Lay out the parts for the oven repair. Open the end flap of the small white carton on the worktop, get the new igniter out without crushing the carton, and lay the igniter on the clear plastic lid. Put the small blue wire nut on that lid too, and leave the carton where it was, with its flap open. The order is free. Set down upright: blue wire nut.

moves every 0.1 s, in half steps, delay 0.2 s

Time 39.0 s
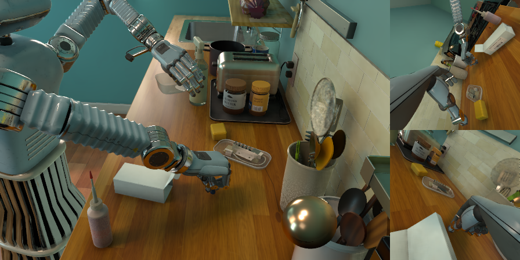C534 R514647407500600500589500546000t519577626i517599627m507569580r491563565l479562556e421565365 L494613484552585508458517589102t516470627i525352628m506352628r489351622l472348606e413567574

R511474557500490500500e518488529
R516486576500488500500
R520494593500486500500
R521502601500484500500
R521504601502484499500 L500500500
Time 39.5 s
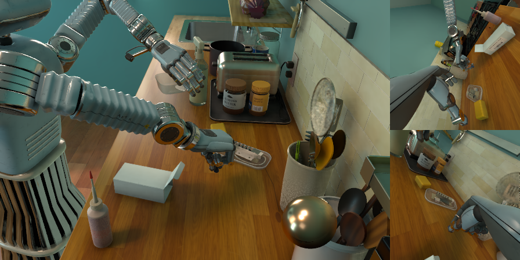C534 R517640422500600500585501553000t519577626i517599627m507569580r491563565l479562556e424562371 L494613484552585508458517589102t516470627i525352628m506352628r489351622l472348606e413567574

R521502601502484499500r499501498l501500499e540524556
R519500601501484497500t498503499i501496499
R518502593499484498500r499501498l501500498
R516502581500486500500r500501498
R513500560502490499500
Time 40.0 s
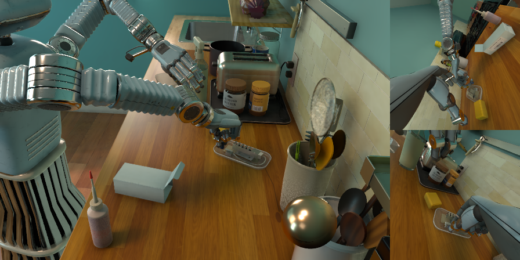C534 R523641450500600500575501566000t519577626i517599627m507569580r490563563l479562555e436568386 L494613484552585508458517589102t516470627i525352628m506352628r489351622l472348606e413567574

R507500539501494497500r500501498l501500499
R503498521
R501500506
hold
hold
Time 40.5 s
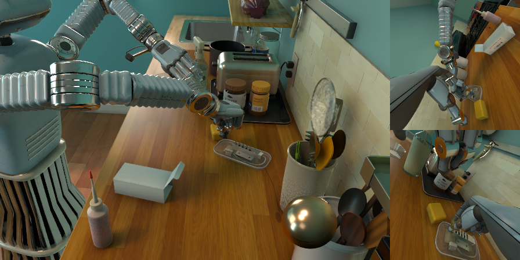C534 R526641463500600499570500571000t519577626i518599627m507569580r491564561l479562554e441574396 L494613484552585508458517589102t516470627i525352628m506352628r489351622l472348606e413567574

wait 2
R500504500
R500508500
R500516500
R499522498
R499526498
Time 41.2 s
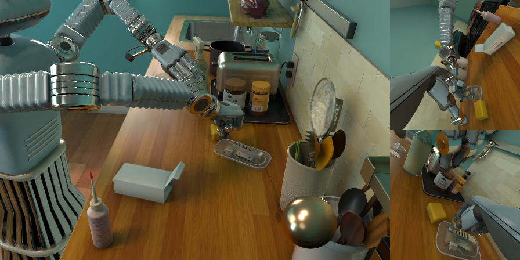C534 R526642463500600500571500571000t519577626i518599627m507569580r491564561l479562554e441575396 L494613484552585508458517589102t516470627i525352628m506352628r489351622l472348606e413567574

R500526500
R500520500e504512503
R500512500e502504504
R499508498e501502502
Re499502498
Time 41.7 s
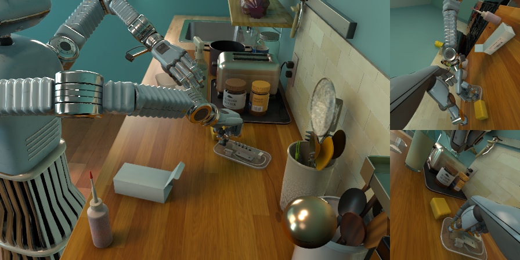C534 R526648463500600500570500571000t519577626i518599627m507569580r491564561l479562554e442579396 L494613484552585508458517589102t516470627i525352628m506352628r489351622l472348606e413567574

hold
hold
R498500501
hold
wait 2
Rt499502500i500498500m500499498
